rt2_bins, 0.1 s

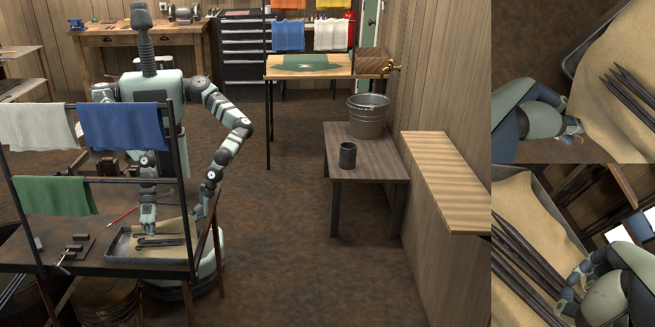R 641 21 769, 8 -1 -100, 100 -5 8, 0, tips 15 29 90, 16 46 92, 6 38 53, -8 36 48. L 566 142 776, 14 -90 -41, -22 -43 87, 0, tips 12 -39 105, 19 -44 106, 3 -38 104, -11 -38 102. Base. Camera 1912 309 1724, -88 4 -47, 7 100 -4

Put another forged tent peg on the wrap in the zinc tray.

0 128 129 123 128 128 128 255 128 128 128 128 128 128 128 128 128 128 128 128 128 128 128 128 128 128 255 128 128 128 128 128 128 128 128 128 128 128 128 128 128 128
